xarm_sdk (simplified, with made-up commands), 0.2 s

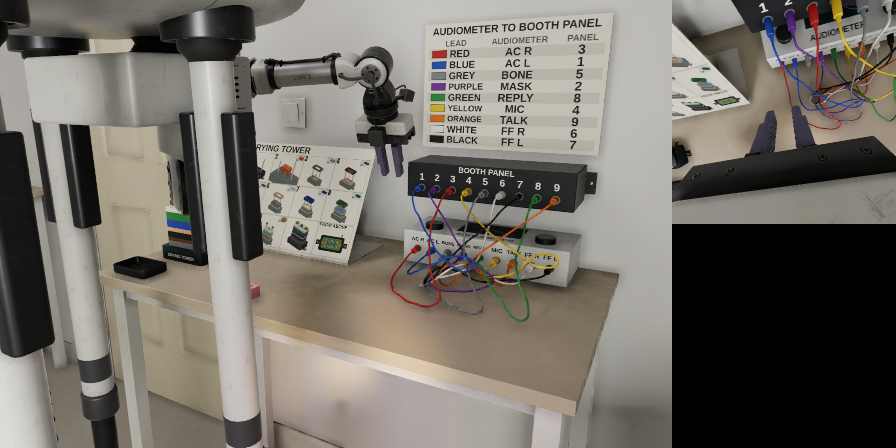R 685 -96 251, 37 0 -93, 0 -100 0, 22. Base. Camera -361 -603 438, 82 51 -26, 52 -85 -1
arm.set_servo_cartesian([685.1, -96.5, 251.0, 179.8, -21.8, 0.2])
arm.set_gripper_position(174)
base.move(0.0, 0.0, 0.0)

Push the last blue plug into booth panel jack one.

arm.set_servo_cartesian([677.6, -96.5, 251.6, 179.8, -21.4, 0.1])
base.move(0.1, 0.0, 0.0)
